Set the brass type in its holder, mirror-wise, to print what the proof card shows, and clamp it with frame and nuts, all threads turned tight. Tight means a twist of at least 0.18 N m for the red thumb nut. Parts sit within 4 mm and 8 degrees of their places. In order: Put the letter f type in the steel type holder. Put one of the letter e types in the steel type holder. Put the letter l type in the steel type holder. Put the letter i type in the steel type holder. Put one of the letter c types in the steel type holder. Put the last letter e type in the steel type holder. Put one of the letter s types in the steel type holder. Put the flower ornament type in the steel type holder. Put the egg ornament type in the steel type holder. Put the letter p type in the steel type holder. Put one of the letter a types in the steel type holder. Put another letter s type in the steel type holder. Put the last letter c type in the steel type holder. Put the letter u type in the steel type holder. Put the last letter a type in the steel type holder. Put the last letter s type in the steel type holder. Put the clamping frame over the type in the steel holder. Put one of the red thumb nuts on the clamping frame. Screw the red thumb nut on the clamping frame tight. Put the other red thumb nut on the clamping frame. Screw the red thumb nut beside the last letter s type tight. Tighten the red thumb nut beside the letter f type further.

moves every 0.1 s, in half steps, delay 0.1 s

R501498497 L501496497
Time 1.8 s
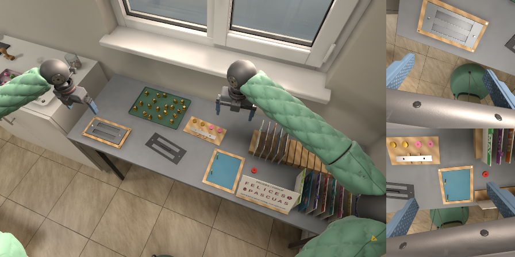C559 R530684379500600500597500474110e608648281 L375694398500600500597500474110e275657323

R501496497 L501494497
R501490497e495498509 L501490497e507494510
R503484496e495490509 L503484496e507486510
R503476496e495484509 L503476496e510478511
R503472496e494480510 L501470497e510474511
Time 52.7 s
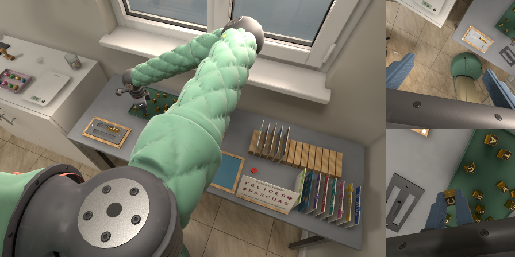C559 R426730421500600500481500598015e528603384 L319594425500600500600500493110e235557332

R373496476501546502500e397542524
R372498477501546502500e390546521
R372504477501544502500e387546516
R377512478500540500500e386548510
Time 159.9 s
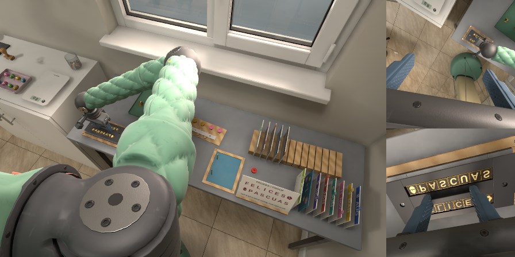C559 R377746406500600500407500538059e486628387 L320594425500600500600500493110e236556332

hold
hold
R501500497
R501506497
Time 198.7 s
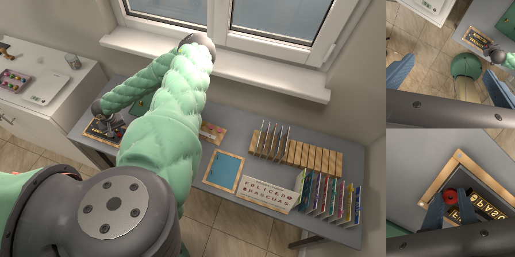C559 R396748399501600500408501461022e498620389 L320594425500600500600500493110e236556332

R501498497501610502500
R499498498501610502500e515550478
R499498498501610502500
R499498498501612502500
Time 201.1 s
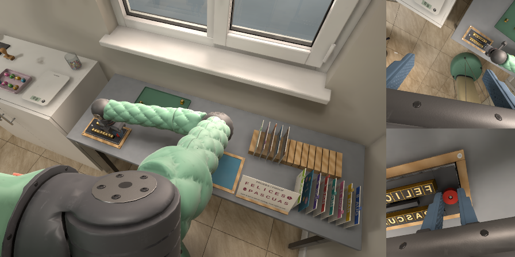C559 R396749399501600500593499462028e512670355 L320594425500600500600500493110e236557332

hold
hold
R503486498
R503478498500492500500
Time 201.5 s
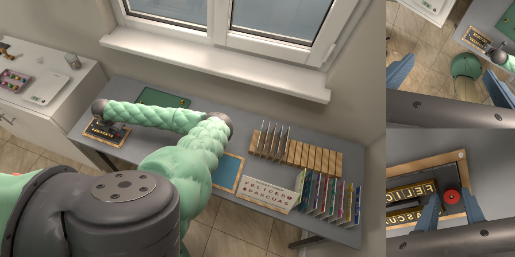C559 R395749399500600500593500462035e512670355 L319594425500600500600500493110e236557332

R502480499500456500500e495470531
R501492497500418500500e493454543
R502496499500398500500e493448548
R501498497500394500500
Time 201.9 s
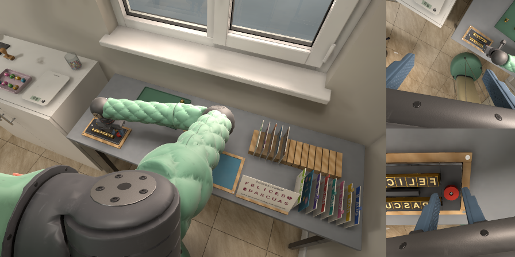C559 R396746399500600500600500493035e513664360 L320594425500600500600500493110e236557332

R501496497500394500500e487450542
R501496497498394501500
R502496499498396501500
R502498496500400500500e481454539
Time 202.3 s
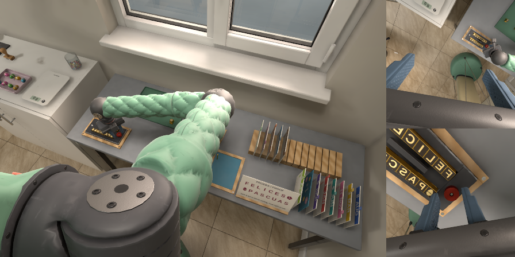C559 R395746399500600500576500565035e513653368 L320594425500600500600500493110e236556332

R502506499500438500500
R502516499500476500465
hold
R501502497
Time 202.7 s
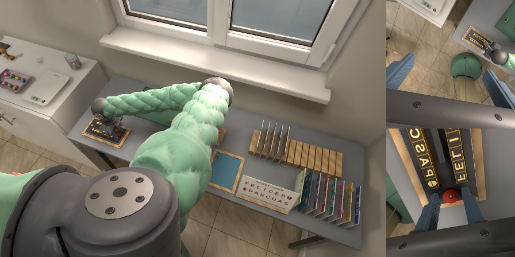C559 R395748399500600500537500593035e511647373 L320594425500600500600500493110e236557332

R501498497
R501498497500508500500
R501498497500544500500
R501498497500584500500
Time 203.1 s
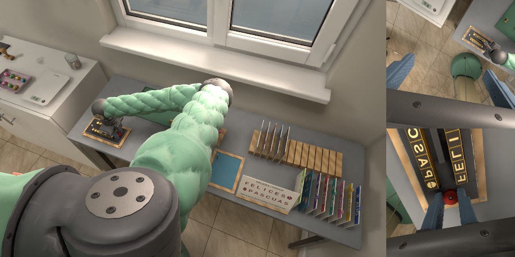C559 R396749399500600500539500592022e511648373 L320594425500600500600500493110e236557332

R501498497500602500500e497550467
R501498497500606500500
R501498497500608500500e493552463
R500498496501610502500
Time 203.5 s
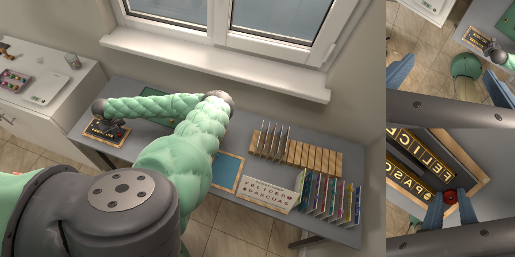C559 R396749399500600500588500548022e513657366 L320594425500600500600500493110e236557332

R498498497501606502500e488552459
R498498497501600502500
R498498497500566500500
hold
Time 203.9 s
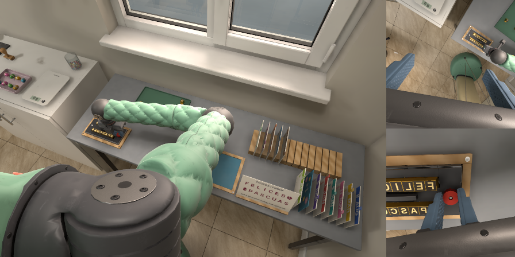C559 R396749399501600500596499473022e512668357 L320594425500600500600500493110e236556332

R498498497499506503500
hold
hold
R498498497501500502513
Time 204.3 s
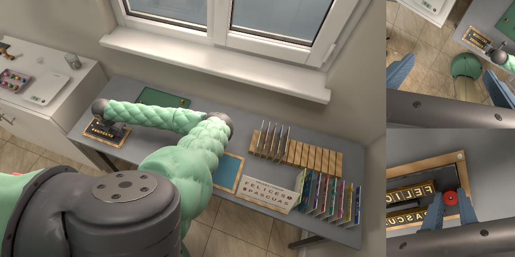C559 R396749399501600500593499462022e512670355 L320594425500600500600500493110e236557332

hold
hold
R501498497498500501500
R503494498498500501525
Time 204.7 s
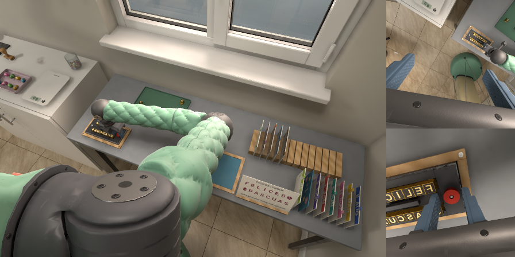C559 R395749399500600500593500462035e512670355 L319594425500600500600500493110e236557332

R503474498
R502448499e501482518
R502416499e506470527
R503392498e507466528
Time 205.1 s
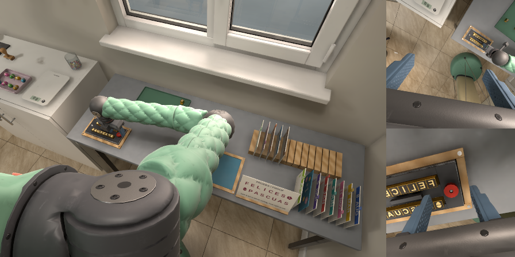C559 R395741399500600500593500462060e513668356 L320594425500600500600500493110e236556332

R507382496e510464526
R514378492e515460526
R537392481e536462514
R564410471e559468499
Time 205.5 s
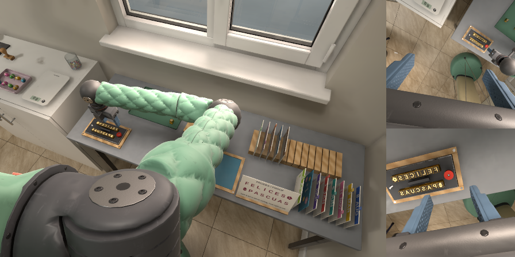C559 R398716398500600500593500462060e518660361 L320594425500600500600500493110e236556332

R592442459e580476479
R610462451e598478462
R621482445e605478447
R622494444e607476437
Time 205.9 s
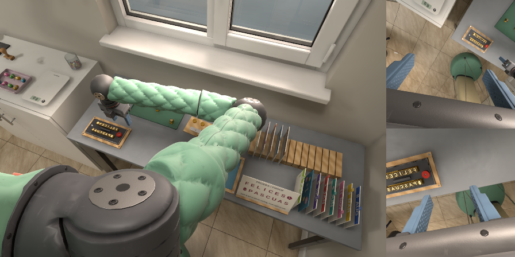C559 R418705389500600500593500462060e537654356 L320594425500600500600500493110e236557332

R619500446e602474433
R619502446e602470428
R619500446e600464425
R620498448e597458420
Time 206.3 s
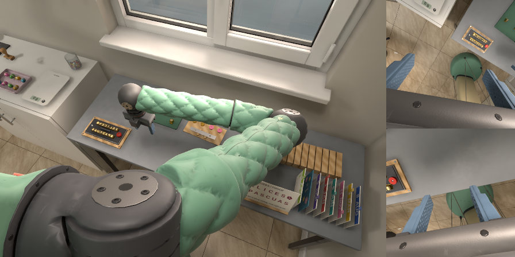C559 R443705378500600500593500462060e561648341 L320594425500600500600500493110e236557332

R622498447e595450412
R622500447e590444407
R619500446e583440404
R622498444e581432399
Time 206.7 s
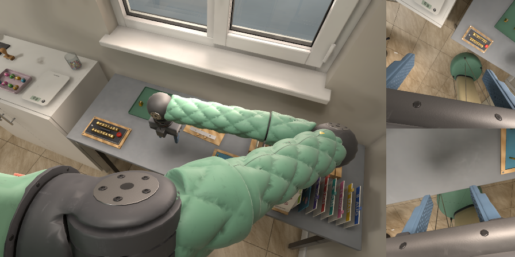C559 R469705367500600500593500462060e582637321 L320594425500600500600500493110e236557332

R619498446e572428399
R620498448e564420399
R617498447
R619498446
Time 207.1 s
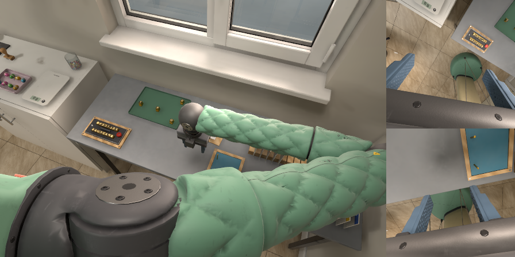C559 R495705355500600500593500462060e599621297 L320594425500600500600500493110e236557332

R617498447
R619498446
R617498447
R617498447
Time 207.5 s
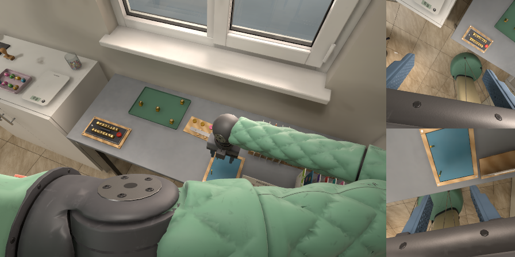C559 R524705343500600500593500462060e610595268 L320594425500600500600500493110e236557332

R620498448
R622498447
R617498447
R616498445e493428435
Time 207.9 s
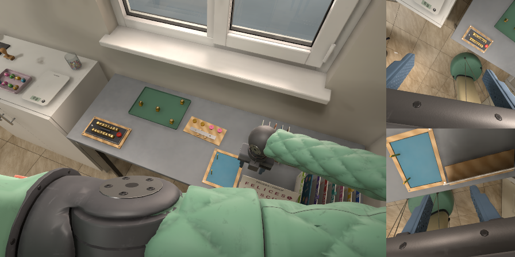C559 R546705333500600500593500462060e611579254 L320594425500600500600500493110e236557332

R619498446e490434441
R619498446e488440447
R618498444
R619496446
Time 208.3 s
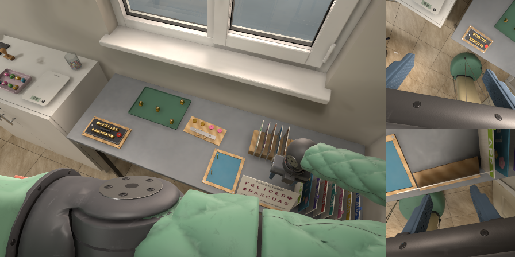C559 R572705322500600500593500462060e608563241 L320594425500600500600500493110e236557332

R617496447
R615496448
R617498447e490474478
R619498446e492482482
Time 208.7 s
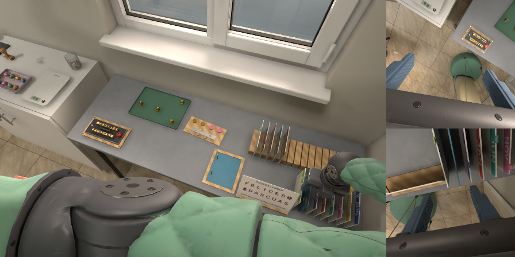C559 R598705311500600500593500462060e605552233 L320594425500600500600500493110e236557332

R616496445e493488483
R618496444e495492487
R607500450e499500494
R595502457e501510495
